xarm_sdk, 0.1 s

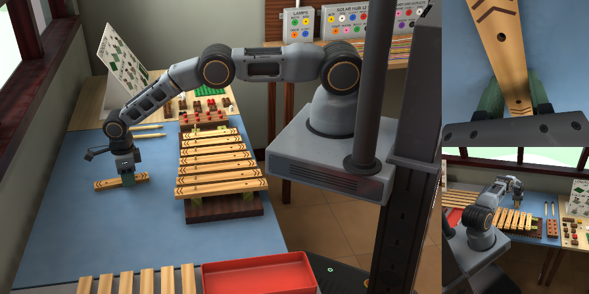R 604 271 16, -1 0 -100, 72 -70 -1, 35. Base. Camera -252 1101 805, 45 -73 -52, -86 -50 -5
arm.set_servo_cartesian([604.0, 270.9, 15.9, -179.7, 0.3, 45.7])
arm.set_gripper_position(315)
base.move(0.0, 0.0, 0.0)

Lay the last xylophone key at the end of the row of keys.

arm.set_servo_cartesian([608.7, 260.9, 38.7, -179.7, 0.3, 45.2])
arm.set_gripper_position(1)
